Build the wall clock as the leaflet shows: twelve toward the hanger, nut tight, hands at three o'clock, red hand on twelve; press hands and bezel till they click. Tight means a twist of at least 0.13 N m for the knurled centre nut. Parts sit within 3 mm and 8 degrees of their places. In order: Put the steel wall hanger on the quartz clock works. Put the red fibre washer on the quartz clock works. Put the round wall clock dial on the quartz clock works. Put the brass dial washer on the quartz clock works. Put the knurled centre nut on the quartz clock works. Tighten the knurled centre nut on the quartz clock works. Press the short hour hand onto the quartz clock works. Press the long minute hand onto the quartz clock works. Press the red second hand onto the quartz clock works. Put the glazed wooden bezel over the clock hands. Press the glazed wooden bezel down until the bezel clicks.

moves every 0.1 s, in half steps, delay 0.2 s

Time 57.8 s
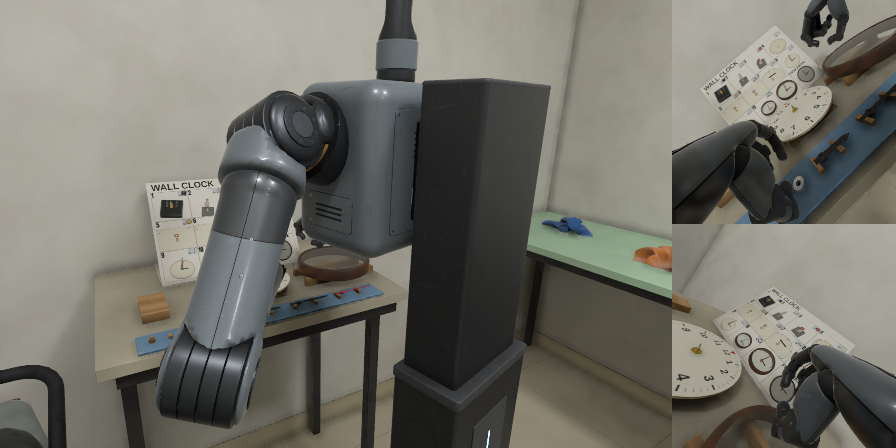C516 R481589534464591521422458547008t517529608i525563608m506544575r487540566e598520526 L444606463492598517536519409015t517475607i526432609m506456574r487460567e468563344

L497534504477500489500
L499528503486500494500
L500518500495500498500t500498500i500503500
Lt500496500i500505500
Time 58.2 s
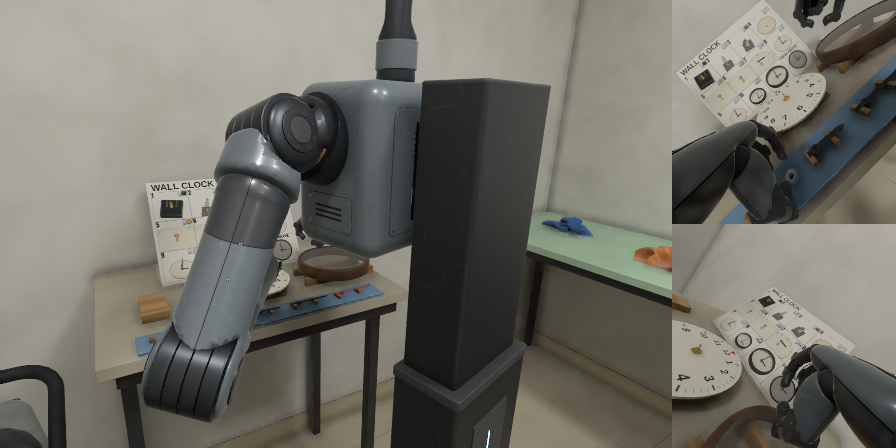C516 R481589534464591521422458547008t517529608i525563608m506544575r487540566e598520526 L443612463499600502537503407015t517475607i526432609m506456574r487460567e461566350

L502502499t500496500i500505500
L500502500t500497500i500505500
Lt500498500i500505500
Lt500498500i500505500
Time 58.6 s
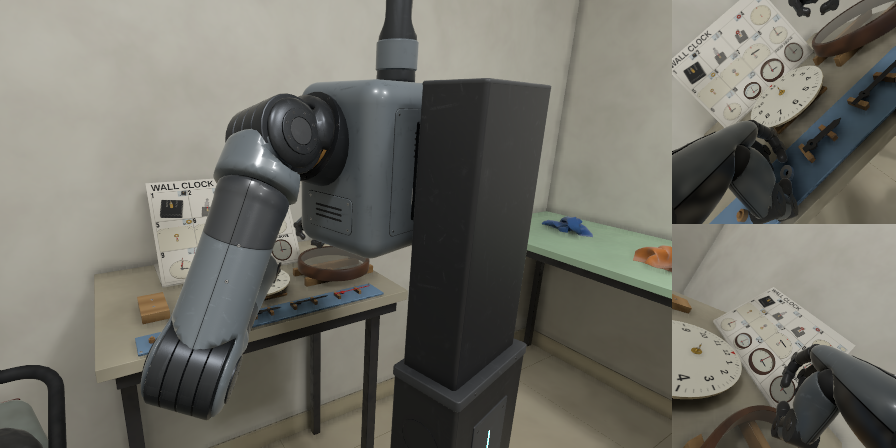C516 R481589534464591521422458547008t517529608i525563608m506544575r487540566e598520526 L444615463500600500537500407010t517472608i526436609m506456574r487460567e461566351

Lt500498500i500505500
Lt500501499i500501499
Lt501499499i500503498m500500499r500500498
L500498500t501498499m500500497r500500497
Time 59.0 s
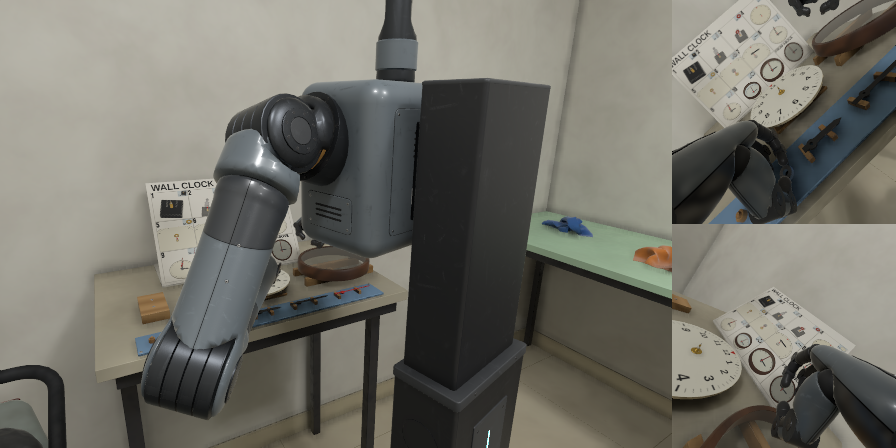C516 R481589534464591521422458547008t517529608i525563608m506544575r487540566e598520526 L443615463500600500537500407006t517471608i525440610m506456574r487460567e461566351

L500488500t501497499i500504498
L500478504502498499500t500496499m500500497r500500497
L502466517510492502500m500500497r500500497
L502454535522486504500m500500497
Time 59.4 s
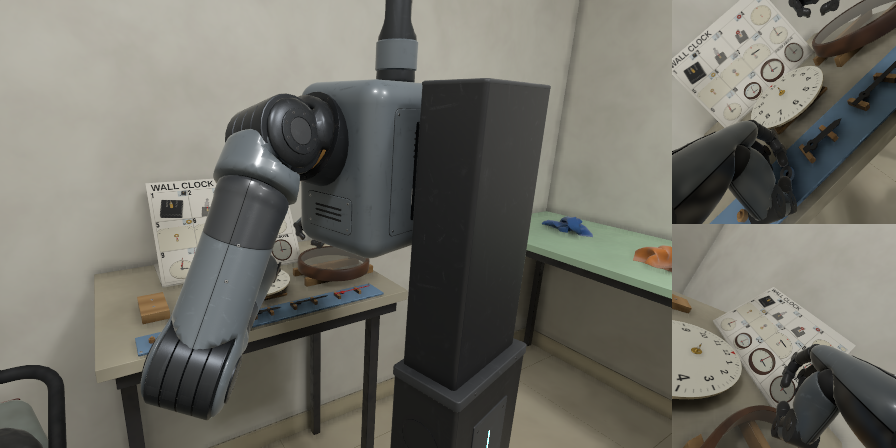C516 R481589534464591521422458547008t517529608i525563608m506544575r487540566e598520526 L443614463500600500537500407006t518471608i525441609m506456572r487460564e461566351

L504452561536478509500m500500497r500500497
L504456583543470510500m500500497
L506466600530464505500
L505478612508462498500t501496498m500500497r500499498e538546631
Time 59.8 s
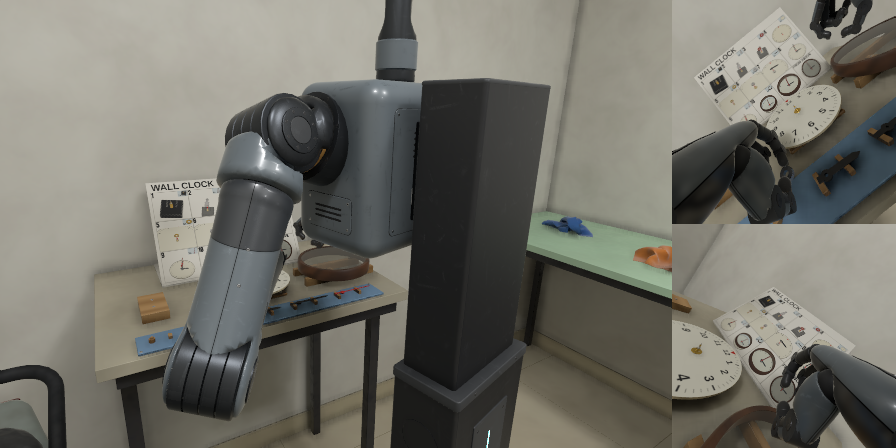C516 R481589534464591521422458547008t517529608i525563608m506544575r487540566e598520526 L443605471496599515546515413006t517471608i525441609m506456569r487460561e467569354

L504490617481462489500e475534667
L500498610463464481500e439512684
L499500581464474482500e440492652
L501500551474484489500e459484600
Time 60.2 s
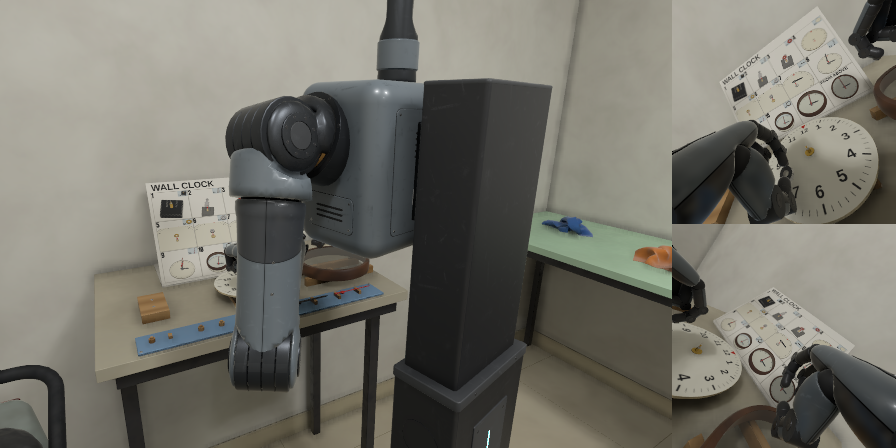C516 R481589534464591521422458547008t517529608i525563608m506544575r487540566e598520526 L444600494491598520568520430006t517471608i525441609m506456565r487459558e474578380

L502498521488492495500e477488548
hold
hold
hold
